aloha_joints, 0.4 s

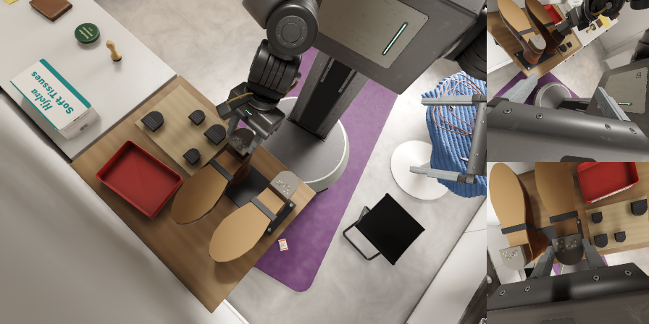R joints 129 9 -113 118 -66 11 26, 487 -88 1047, 30 -5 -95, -16 -99 0, 53. L joints 99 64 -48 133 -67 42 -45, 363 204 1203, 5 -74 -67, -83 -40 39, 110. Torso joints 691. Camera 744 35 1686, -31 -13 -94, -55 84 6
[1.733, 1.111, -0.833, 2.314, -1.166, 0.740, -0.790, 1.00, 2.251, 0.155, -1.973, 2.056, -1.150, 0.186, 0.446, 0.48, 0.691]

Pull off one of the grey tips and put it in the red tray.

[1.733, 1.111, -0.833, 2.314, -1.166, 0.741, -0.790, 1.00, 2.263, 0.158, -1.965, 2.049, -1.155, 0.205, 0.437, 0.37, 0.691]
